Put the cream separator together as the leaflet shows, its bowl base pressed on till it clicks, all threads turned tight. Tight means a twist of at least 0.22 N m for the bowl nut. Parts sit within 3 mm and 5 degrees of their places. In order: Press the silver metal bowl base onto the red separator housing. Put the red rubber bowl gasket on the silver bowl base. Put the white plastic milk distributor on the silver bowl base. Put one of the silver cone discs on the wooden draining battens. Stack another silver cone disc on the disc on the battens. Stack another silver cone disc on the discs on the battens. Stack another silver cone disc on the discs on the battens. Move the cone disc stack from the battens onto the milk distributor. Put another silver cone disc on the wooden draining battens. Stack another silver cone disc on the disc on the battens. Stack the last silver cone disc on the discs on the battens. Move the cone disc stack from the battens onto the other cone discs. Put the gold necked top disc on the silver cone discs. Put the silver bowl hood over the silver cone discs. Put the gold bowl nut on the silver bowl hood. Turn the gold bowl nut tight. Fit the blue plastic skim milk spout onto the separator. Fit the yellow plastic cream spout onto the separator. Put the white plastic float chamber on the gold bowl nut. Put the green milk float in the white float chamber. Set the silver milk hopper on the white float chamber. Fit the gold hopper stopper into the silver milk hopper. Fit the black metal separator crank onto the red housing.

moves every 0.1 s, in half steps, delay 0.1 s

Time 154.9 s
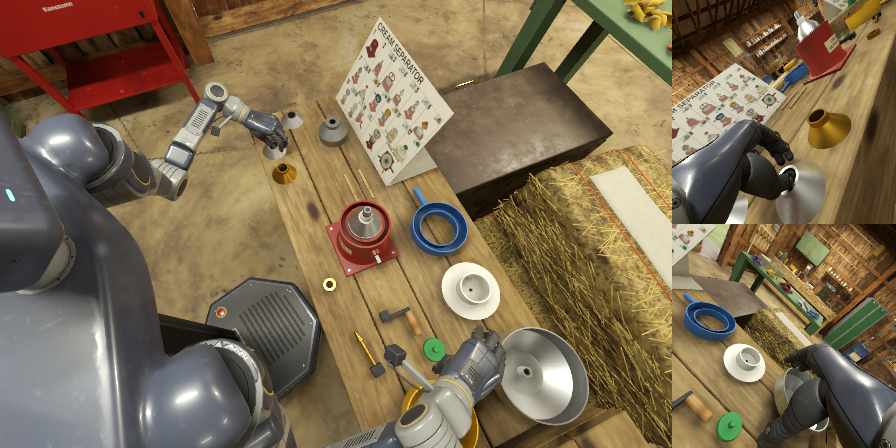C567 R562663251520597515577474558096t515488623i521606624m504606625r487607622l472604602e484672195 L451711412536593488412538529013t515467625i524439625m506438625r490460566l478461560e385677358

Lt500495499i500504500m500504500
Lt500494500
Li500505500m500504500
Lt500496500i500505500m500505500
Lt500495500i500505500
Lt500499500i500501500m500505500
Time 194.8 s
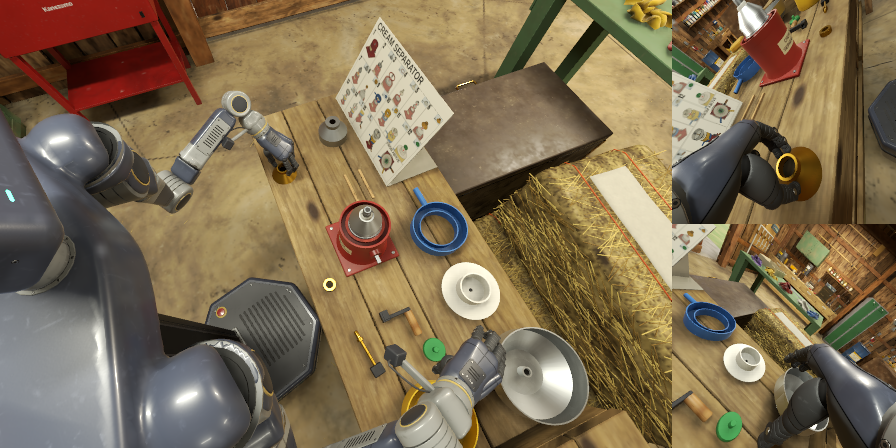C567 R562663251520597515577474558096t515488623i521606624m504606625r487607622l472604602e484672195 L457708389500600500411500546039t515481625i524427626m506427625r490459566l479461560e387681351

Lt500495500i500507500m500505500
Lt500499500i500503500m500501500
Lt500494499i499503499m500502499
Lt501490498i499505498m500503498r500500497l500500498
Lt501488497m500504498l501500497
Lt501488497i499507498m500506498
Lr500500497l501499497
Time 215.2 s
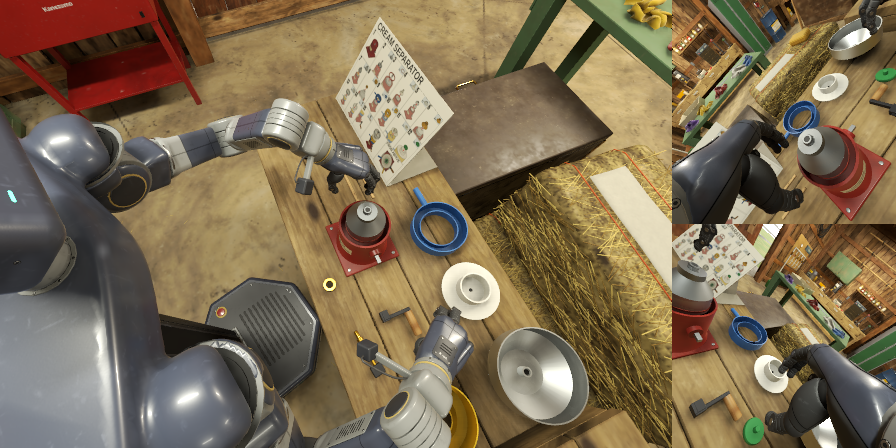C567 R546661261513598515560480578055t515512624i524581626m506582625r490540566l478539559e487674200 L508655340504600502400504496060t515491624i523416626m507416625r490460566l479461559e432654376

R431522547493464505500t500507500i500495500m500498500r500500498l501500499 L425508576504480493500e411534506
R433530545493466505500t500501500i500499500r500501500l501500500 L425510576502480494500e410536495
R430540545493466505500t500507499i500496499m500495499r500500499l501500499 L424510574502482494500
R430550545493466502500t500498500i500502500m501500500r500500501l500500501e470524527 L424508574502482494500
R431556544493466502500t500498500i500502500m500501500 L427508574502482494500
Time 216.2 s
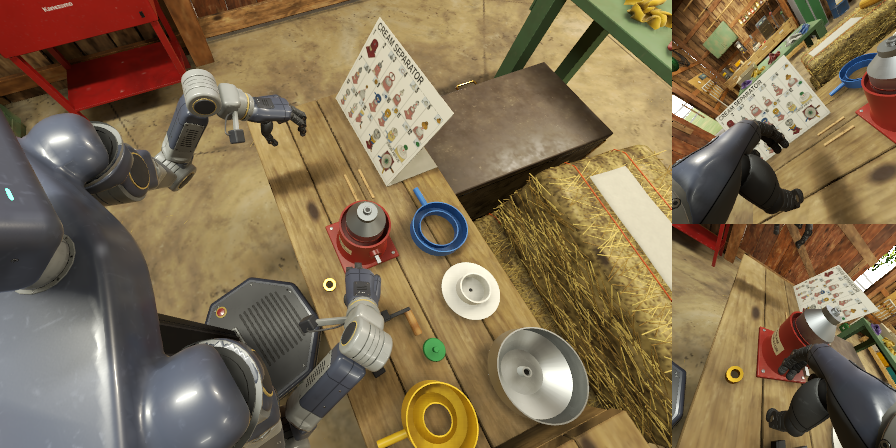C567 R509687286501600505502495600050t515514624i524579625m506579625r490540566l479539560e473683210 L468659383515598509410518461060t515491624i523416626m507416625r490460566l479461559e388674363

R450574528494476500500e545462441 L426508571502482494500
R457566526497478500500e551468462 L428508573502482494500
R468548520497486500500e546474476 L433508569502482494500
R480528512497492500500e540478487 L440508562501484496500
R490512505500496500500e523486491 L455504543503490497500
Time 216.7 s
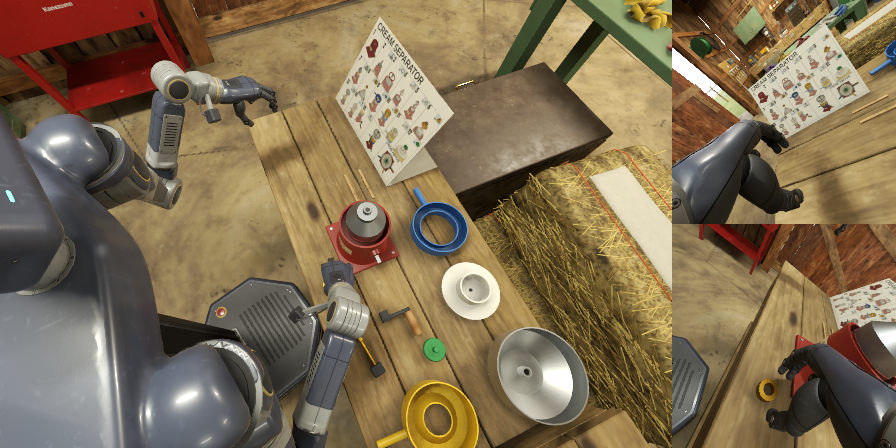C567 R497705294500600500481500598050t515514624i524579625m506579625r490540566l479539560e483675198 L448662403520597514419524446060t515491624i523416626m507416625r490460566l479461559e381679352

L470502527503492497500
L485500511
hold
hold
R498500499
hold
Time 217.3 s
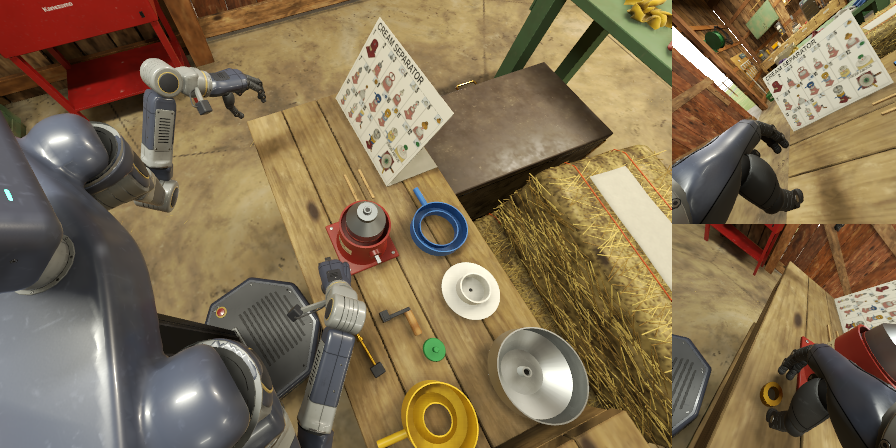C567 R496707295500600500479500598050t515514624i524579625m506579625r490540566l479539560e486673197 L441663410521597516423526442060t515491624i523416626m507416625r490460566l479461559e380679350

hold
hold
R500498497 L500500497
L501500496
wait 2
L498498499
hold
R498506499e507496495
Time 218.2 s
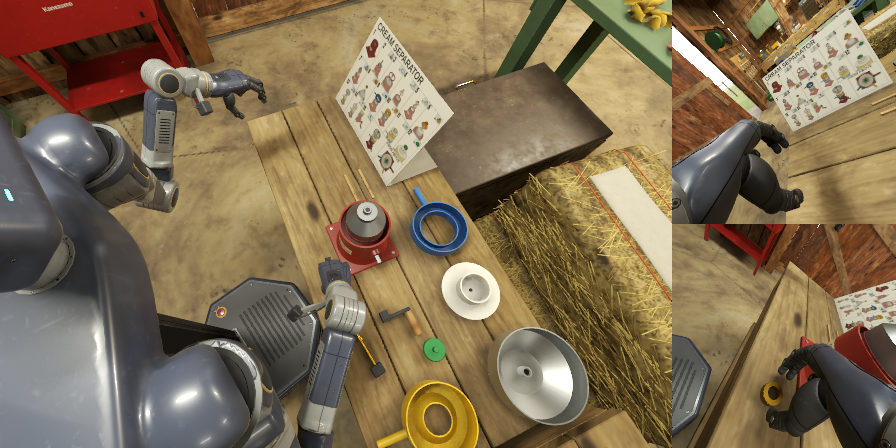C567 R496707295500600500479500598050t515514624i524579625m506579625r490540566l479539560e486673197 L441663410521597516423526442060t515491624i523416626m507416625r490460566l479461559e380679349

R498520499e519486487
R500528500e523480485
R501528498e518484489
R498520499501498498500e511490493
Re504496495
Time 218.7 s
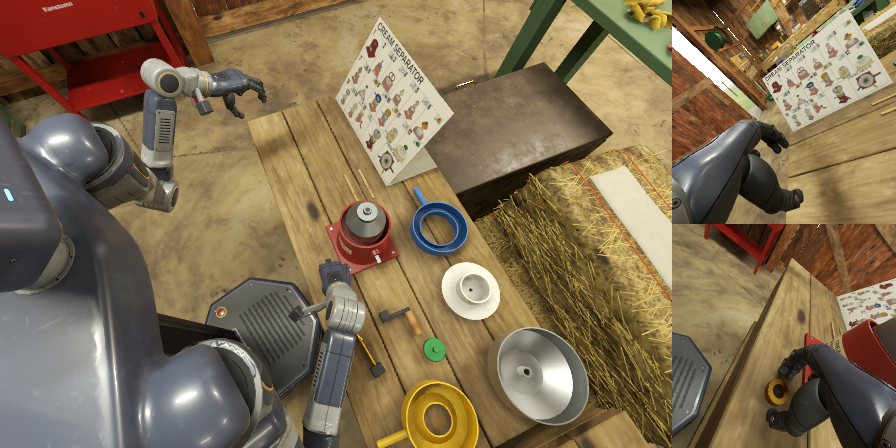C567 R496712295500600500479500598050t515514624i524579625m506579625r490540566l479539560e490670195 L441663410521597516423526442060t515491624i523416626m507416625r490460566l479461559e380679350

hold
hold
R501500498t500505500i500496500m500496500
Ri500495500m500495500
Rt500505500i500495500m500495500
Rt500504500i500495500m500495500
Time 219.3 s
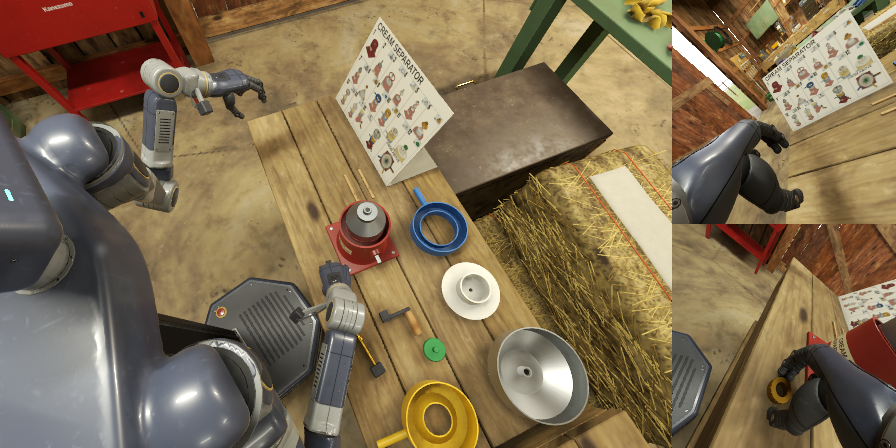C567 R496713295501600500479500598044t515517624i524576625m506576625r490540566l479539560e490669194 L441663410521597516423526442060t515491624i523416626m507416625r490460566l479461559e380679350

Rt500504500i500495500m500495500
Ri500495500m500495500
Rt500504500i500495500m500495500
Rt500504500i500495500m500495500
Rt499500500i500499500m500499500
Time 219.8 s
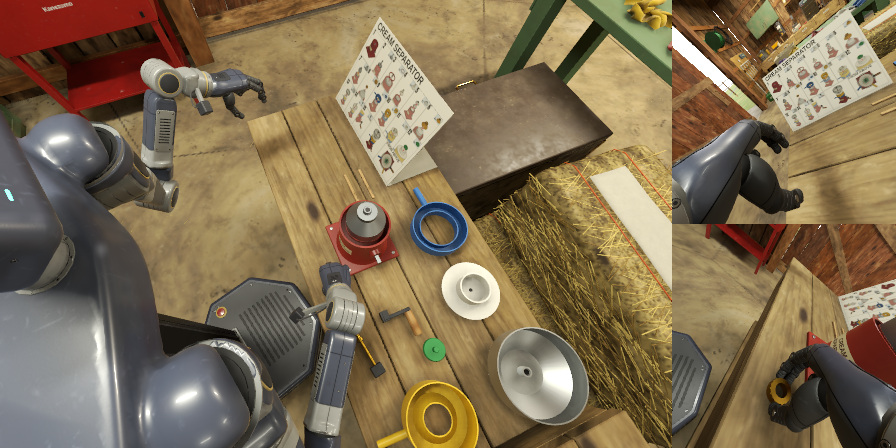C567 R496713295501600500479500598032t515522624i524569626m506569625r490540566l479539560e490669194 L441663410521597516423526442060t515491624i523416626m507416625r490460566l479461559e380679350

Rt500505499i499498499m500499499r500500499l500500499
Rt501509498i499496499m500497498r500500497l500500497
Rt501511498m500496498l501500497
Ri500494499m500495499r500500497
Rr500500497l501501498
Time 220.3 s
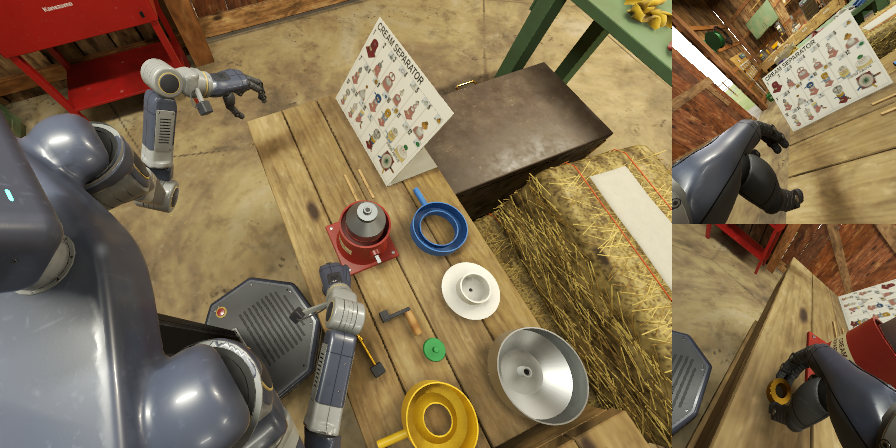C567 R496713295501600500479500598030t515523624i524569626m506568625r490540563l479539557e490669194 L441663410521597516423526442060t515491624i523416626m507416625r490460566l479461559e380679350

Rl501500498
Rr500500497l500500498
Rr500500497l500500498
R498496499
R498482499r500501497l500501498
R500466500
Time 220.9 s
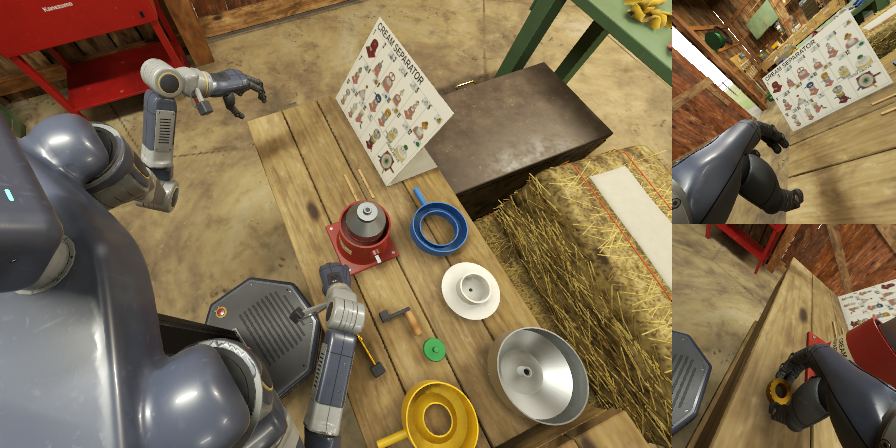C567 R496713295501600500479500598030t515523624i524568626m506568625r490540559l479540554e490669194 L441663410521597516423526442060t515491624i523416626m507416625r490460566l479461559e380679350

R502450504
R505436507t501510498r499501499l500501499
R507420511
R511408515500498500500
R516402521500496500500r500502499l500500499
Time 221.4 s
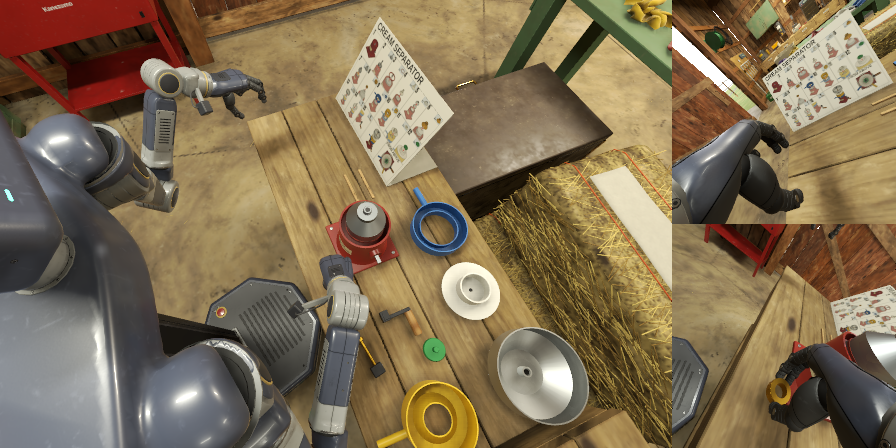C567 R497698296501600500479500598029t515523624i524568626m506568625r490541557l478541552e496670199 L441663410521597516423526442060t515491624i523416626m507416625r490460566l479461559e380679350

R519400527500496500500
R524402531500496500500e599450560
R529406537500494500500e597434562
R534412547500494500500e585430564
R538420554500492500500e571430568
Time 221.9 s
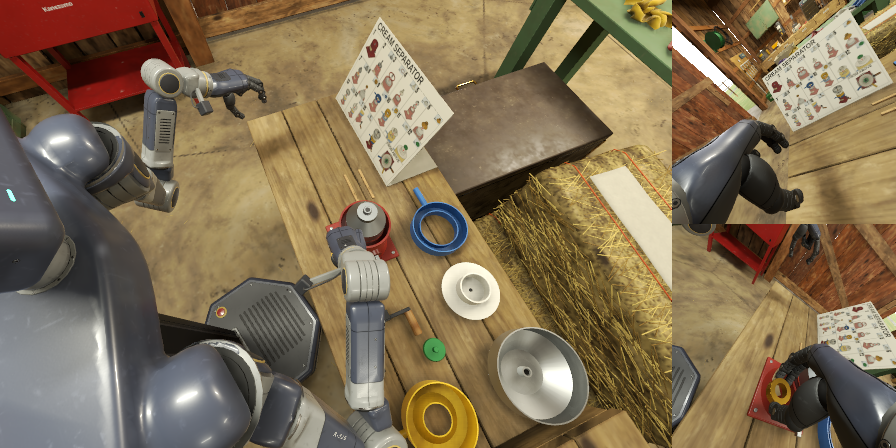C567 R503671304501600500474500597029t515523624i524568626m506568625r490543556l478541551e519660215 L441663410521597516423526442060t515491624i523416626m507416625r490460566l479461559e380680350

R545430562500490500500e557434569
R548440567502490501500e543440570
R548462567502490501500e529454561
R545484559501490498500
R530506539501494498500
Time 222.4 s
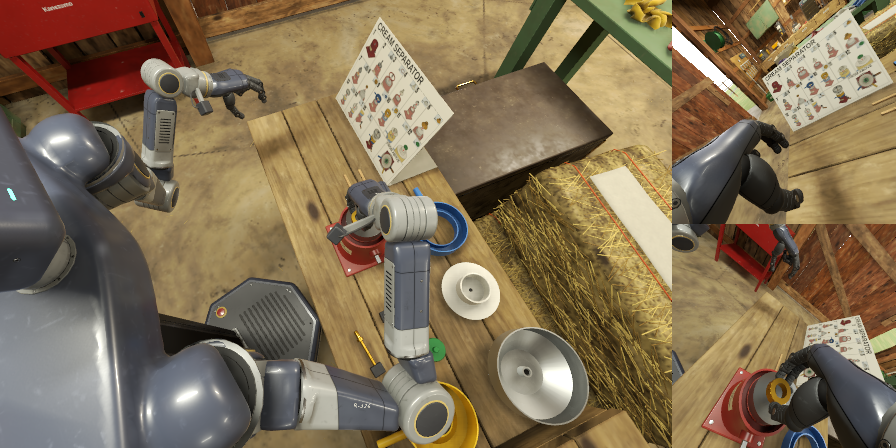C567 R515654322499600500465500594029t515523624i524568626m506568625r490543556l478541551e534643234 L441663410521597516423526442060t515491624i523416626m507416625r490460566l479461559e380680350

R516518519
R505514504
hold
R500500497
hold
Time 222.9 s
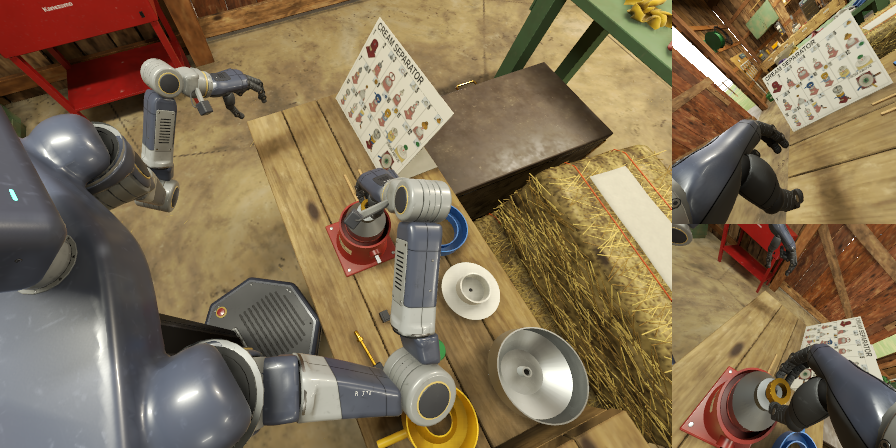C567 R520656328500600500462500593029t515523624i524568626m506568625r490543556l478541551e534642238 L441663410521597516423526442060t515491624i523416626m507416625r490460566l479461559e380680350

R498500499
R497504500
R497508500
R498510499
R497510497
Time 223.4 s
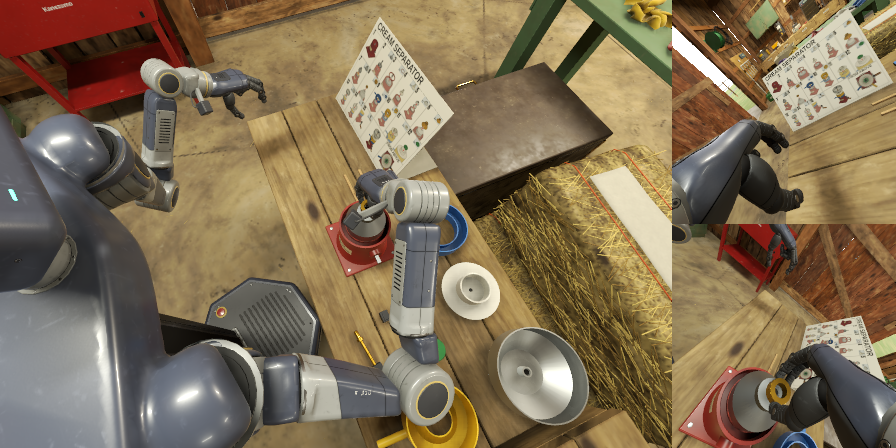C567 R520658328500600500462500593029t515523624i524568626m506568625r490543556l478541551e534643238 L441663410521597516423526442060t515491624i523416626m507416625r490460566l479461559e380680350

R497506497
hold
hold
R498500499500522500500t502513497i498493498m500494498
R500500497500546500500t502514497i498492498
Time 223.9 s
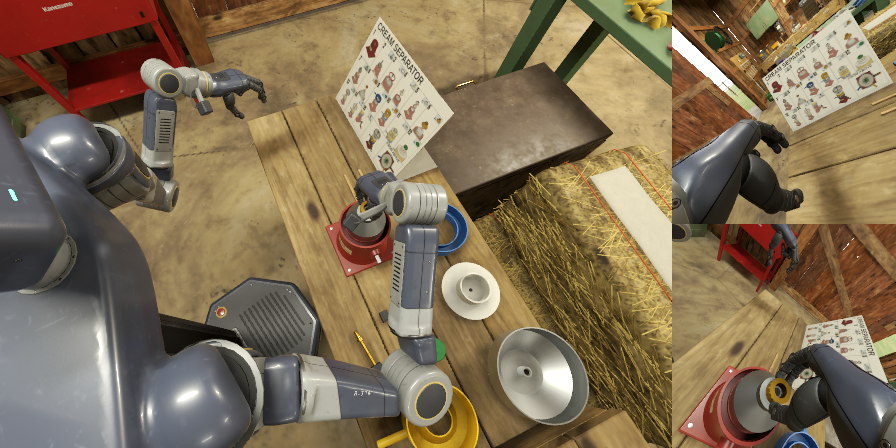C567 R520659328500600500465500594029t515523624i524568626m506567625r490543556l478541551e533644238 L441663410521597516423526442060t515491624i523416626m507416625r490460566l479461559e380680350

R500500497500572500500t502515497
R500500497500592500500
R500500497501602498500e504488520
R498498499501604498500
R500498500500602500500
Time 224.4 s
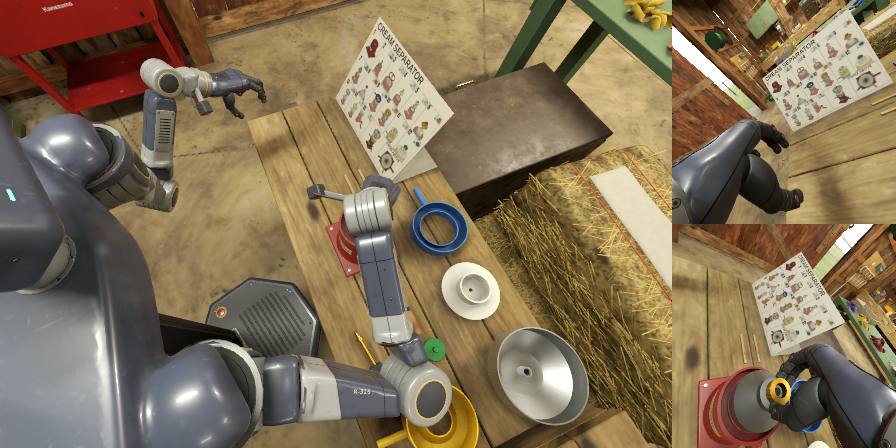C567 R520659328500600500541500591029t515524624i523568625m506567625r490543556l478541551e533644237 L441663410521597516423526442060t515491624i523416626m507416625r490460566l479461559e380680350

R500498500500602500500e501474585
R498498499500604500500e507438587
R498500499500602500500e511400580
R500498500500598500500e509362570
R501498498498594499500e494348566 Le499500502
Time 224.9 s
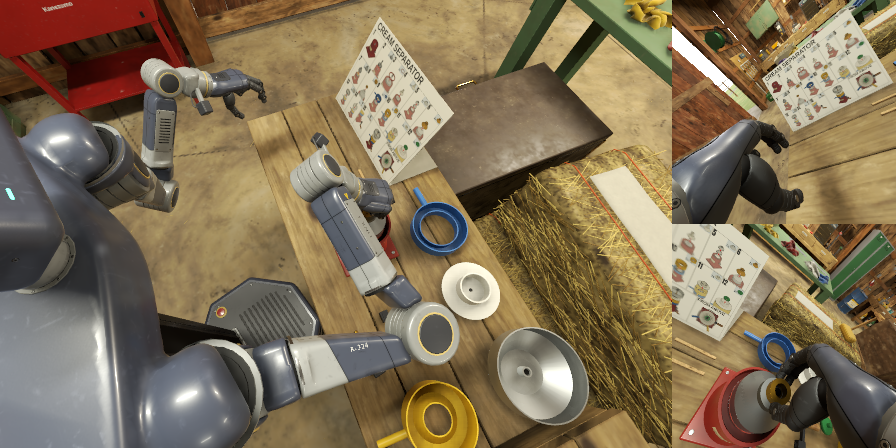C567 R520659328499600500598501518029t514524624i523567625m506567625r490543556l478541551e535631258 L441663410521597516423526442060t515491624i523416626m507416625r490460566l479461559e380679349

R503496497498580499500e482376553
R503496497500564500500t503513497i500494498m500495498e478416539
R503496497502540501500t501506499i500497499m500498499e484458525
R503496497500516500500t500499500i500501500m500501500
Rt500499500i499502500m500502500
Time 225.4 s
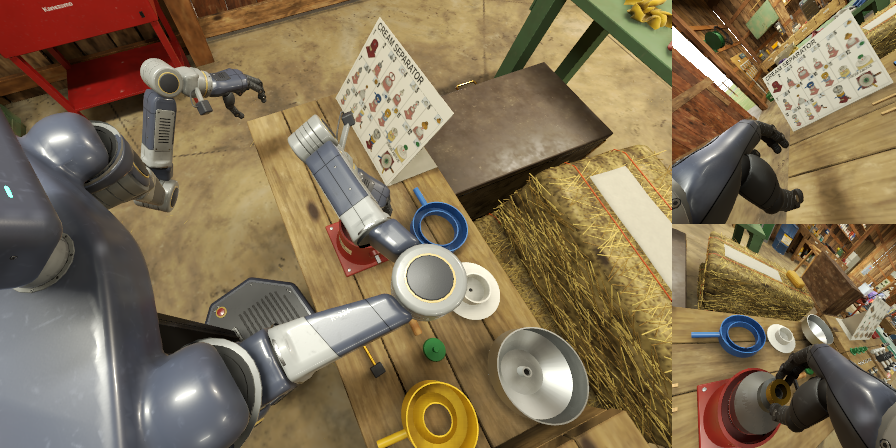C567 R520659328501600500592500462030t513522624i524567625m506567625r490543556l478541551e531604270 L441663410521597516423526442060t515491624i523416626m507416625r490460566l479461559e380679349

R501498498t501498500i500504500m500503500
Rt501498500i500505500m500504500
hold
hold
hold
R500500497502484501500e501480490
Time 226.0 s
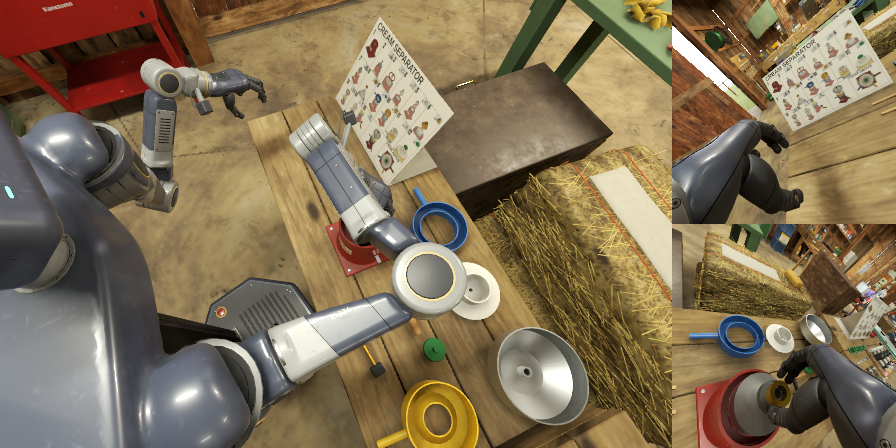C567 R520659328501600500592499461039t514518625i523573625m506572625r490543556l478541551e531603271 L441663410521597516423526442060t515491624i523416626m507416625r490460566l479461559e380679349

R498500499502462501500e502450473
R500498497500434500500t501501500m500502500r500498504l500499504e505438454
R500498494499410502500t501502500r500499503l500499503
R500500494499398502500r500498507l501498506
R500500497500394500500
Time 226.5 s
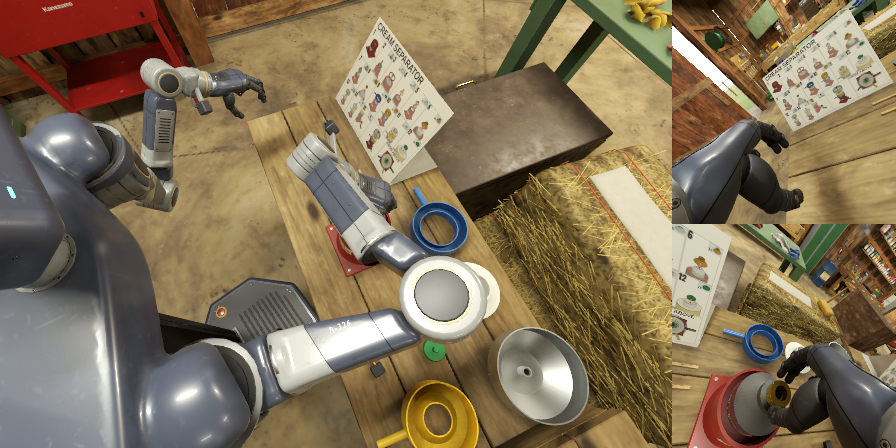C567 R520659328500600500600500508039t515519625i523573625m506573625r490542559l478541554e533593260 L441663410521597516423526442060t515491624i523416626m507416625r490460566l479461559e380679350

R498498499500396500500r500500503l501499504e520514393
R498498499502398501500r500500502
R498498499502406501500r500500502l500500502e507528409
R500498500502416501500
R500498500502422501500
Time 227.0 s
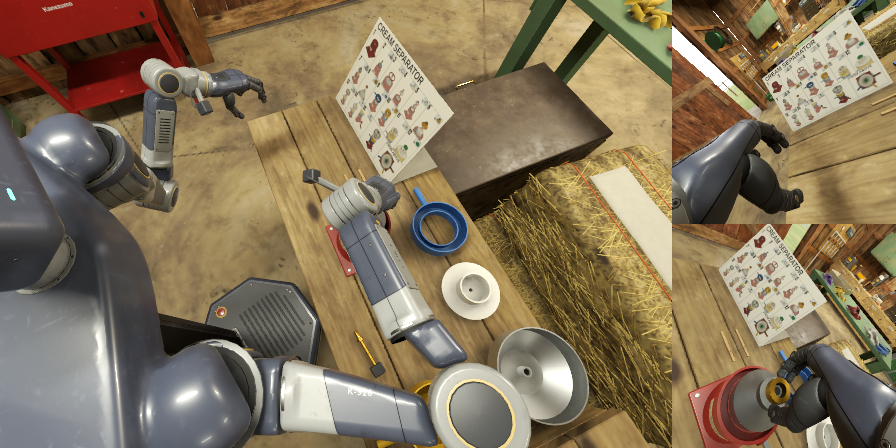C567 R520659328500600499550501586038t515520625i523573625m506574625r490541564l479539559e538597233 L441663410521597516423526442060t515491624i523416626m507416625r490460566l479461559e380679350

R500498500502426501500r500499501
R500498500502426501500
R498500499500424500500e504542501
R498500499500418500500
R498500499500414500500e506546539
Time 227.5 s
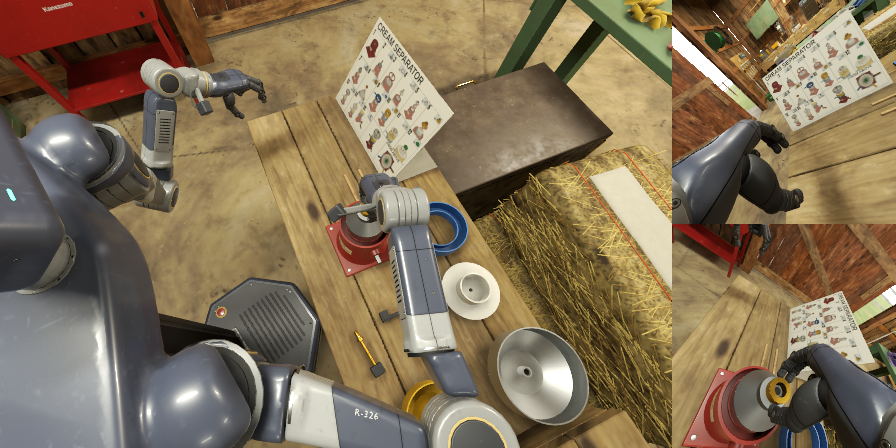C567 R520659328500600499480501598038t515520625i523573625m506574625r490540566l478539559e539609227 L441663410521597516423526442060t515491624i523416626m507416625r490460566l479461559e380679350

R498500499500406500500
R498498499500398500500e501524582
R497500497500396500500
R497500497500394500500
R497498497498408499500e484492596
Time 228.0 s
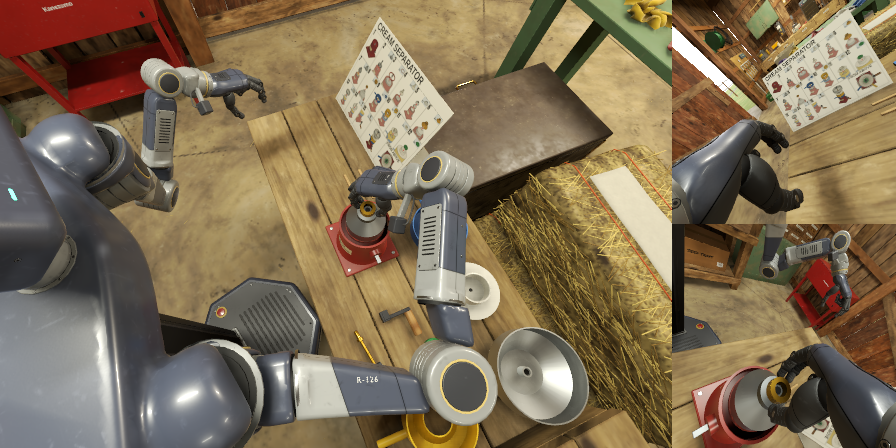C567 R520659328500600500411500545038t515520625i523573625m506574625r490540566l478539559e539618244 L441663410521597516423526442060t515491624i523416626m507416625r490460566l479461559e380679350

R498498499498430499500
R500498497498456499500
hold
hold
hold
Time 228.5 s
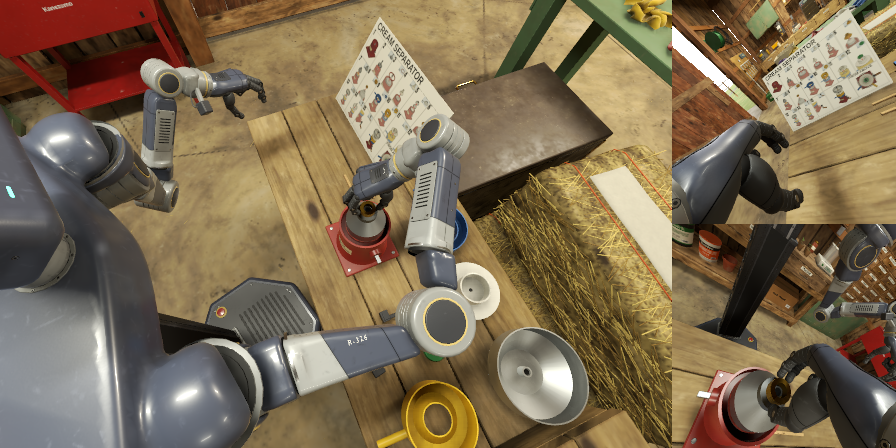C567 R519659328499600500400499490038t515520625i523573625m506574625r490540566l478539559e536617260 L441663410521597516423526442060t515491624i523416626m507416625r490460566l479461559e380679349

hold
R498502496
R498504496t500505500i500497500m500496500
Rt500506500i500496500m500495500
Rt500506500i500496500
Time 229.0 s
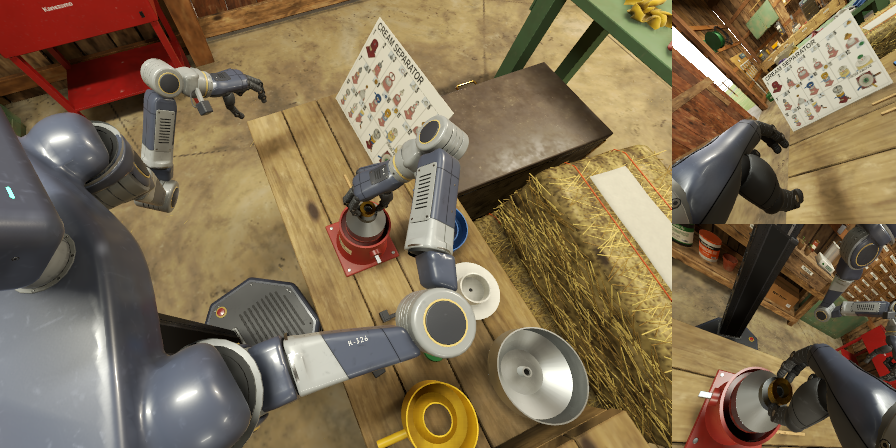C567 R519660328500600500400500491034t515522625i523571625m506572625r490540566l478539559e536617260 L441663410521597516423526442060t515491624i523416626m507416625r490460566l479461559e380679349

Rt500500499i500496500m500495500
Rt500502499i501500500m500499500
Rt501508498i500498499m500497499r500500499l500500499
R500500497t501514497i499496499m500495498r500500497l501500497
Rt501516497i499494499m500493498
R498498496501502498500r500500497l501501497e503490497
R497498497501522498500m500493498r500500497l501501498 Le496498505
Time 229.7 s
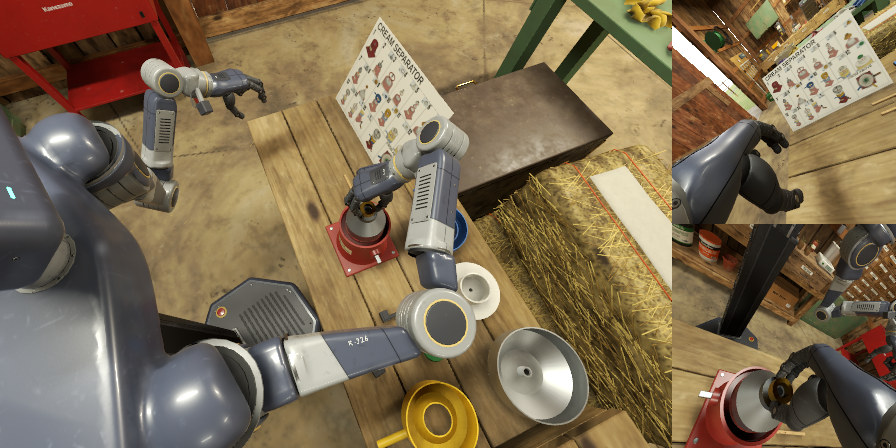C567 R519660328500600500400500491029t515525624i524569625m506569625r490540563l479539557e536617260 L441663410521597516423526442060t515491624i523416626m507416625r490460566l479461559e380679349

R498500499500546500500l500500498
R500500497502574501500r500500497l500500498
R500500497501596498500
R501500498501604498500m499493497r500501497l500501498e509502400
R501500498503604500500
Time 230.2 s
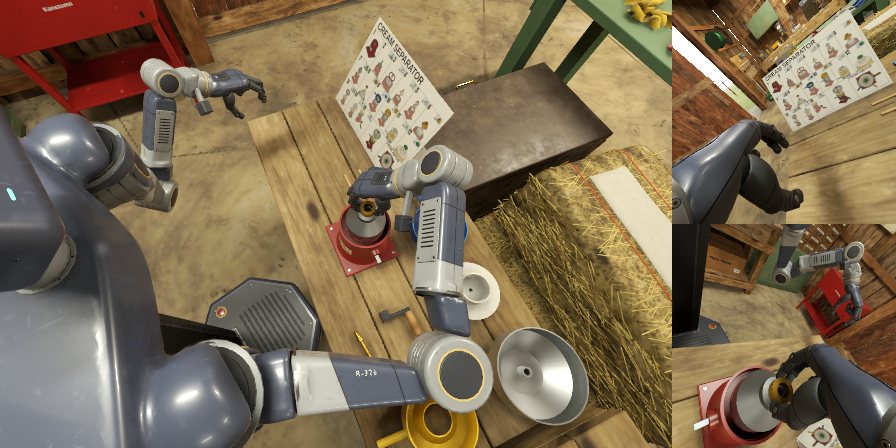C567 R519660328501600499414501552029t515525624i524568625m507570625r490540559l479540554e539618245 L441663410521597516423526442060t515491624i523416626m507416625r490460566l479461559e379679349

R503500500502598501500e498468425
R503500500502592501500r500501498l500501498e494436445
R503500500501584498500
R503498500501576498500e490420481
R504498498501572498500i499494498m500493498r499502499
